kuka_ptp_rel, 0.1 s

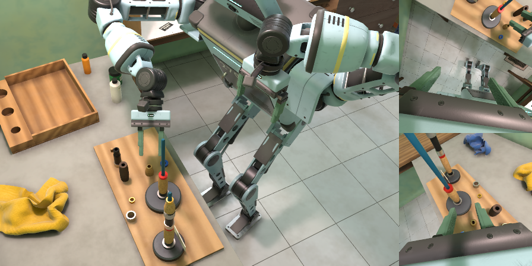R joints 132 28 -107 118 -125 43 -122, 508 28 140, 45 55 -70, 78 -63 0, 44. L joints 25 137 48 126 -32 85 -123, 299 210 356, 0 0 -100, 0 -100 0, 110. Torso joints 359. Base. Camera 920 620 1061, -47 -46 -75, -75 66 7

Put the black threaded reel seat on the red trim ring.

R: PTP_REL {A1 2.44, A2 3.22, A3 -1.79, A4 0.59, A5 2.77, A6 -2.30, A7 -3.40}
L: PTP_REL {A1 0.61, A2 0.06, A3 0.39, A4 -0.71, A5 0.49, A6 0.85, A7 -0.13}
SET_torso({t1 -5.4})
